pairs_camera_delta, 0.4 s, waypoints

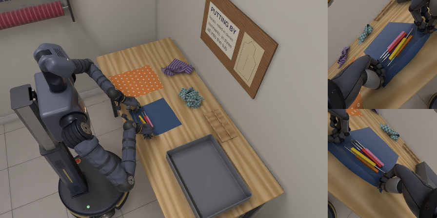R -116 162 1638, -2 62 78, 82 -44 37, 0, tips 16 42 126, 22 52 126, 7 49 126, -12 47 122, -28 49 110. L -206 18 1750, -1 61 79, -98 16 -14, 2, tips 17 -47 117, 21 -61 122, 4 -68 123, -13 -70 121, -27 -72 109. Base. Camera 1414, 1 -61 -79

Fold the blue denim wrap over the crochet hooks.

R: position x=+0 y=+3 z=+4 rotation rx=+0.0 ry=-0.2 rz=+0.2 thumb thumb_x=+3 thumb_y=+40 thumb_z=-21 index index_x=-4 index_y=-22 index_z=-11 middle middle_x=-2 middle_y=-11 middle_z=-6 ring ring_x=+0 ring_y=+0 ring_z=+0 little little_x=+0 little_y=+0 little_z=+0 | L: position x=+3 y=+0 z=+1 rotation rx=+0.0 ry=-0.1 rz=+0.0 grip=+19 thumb thumb_x=-2 thumb_y=+16 thumb_z=+6 index index_x=+0 index_y=-4 index_z=+2 middle middle_x=+0 middle_y=-1 middle_z=+2 ring ring_x=+0 ring_y=+5 ring_z=+0 little little_x=+0 little_y=+6 little_z=+0 | base forward=+0 left=+0 turn_left=+0.0
